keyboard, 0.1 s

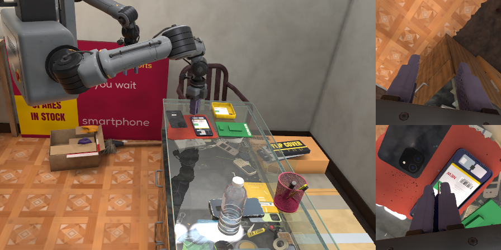R 92 692 1327, 0 100 0, 55 0 83, 9. L -235 662 1649, 0 100 -1, 83 0 56, 50. Base. Camera 1723, 5 50 87, 100 -9 0

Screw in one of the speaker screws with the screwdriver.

R> d12 w14 x9
